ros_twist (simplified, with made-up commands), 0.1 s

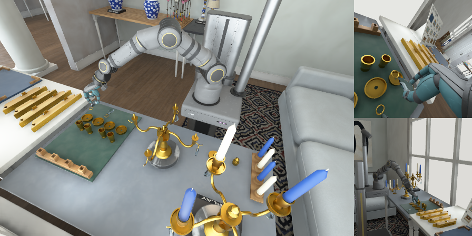R 301 -529 98, 5 2 -100, 37 -93 0, 13, tips 12 21 105, 12 56 106, 6 37 57. Base. Camera 791 60 656, -69 -20 -70, -34 94 7

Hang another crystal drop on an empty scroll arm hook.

twist: {linear: {x: 0.092, y: 0.063, z: 0.106}, angular: {x: 0.06, y: -0.07, z: 0.66}}
gripper: {position: 0.000}
thumb: {thumb_x: 0.000, thumb_y: 0.000, thumb_z: 0.000}
index: {index_x: 0.000, index_y: 0.000, index_z: 0.000}
middle: {middle_x: 0.000, middle_y: 0.000, middle_z: 0.000}
cmd_vel: {linear: {x: 0.000, y: 0.000}, angular: {z: 0.00}}
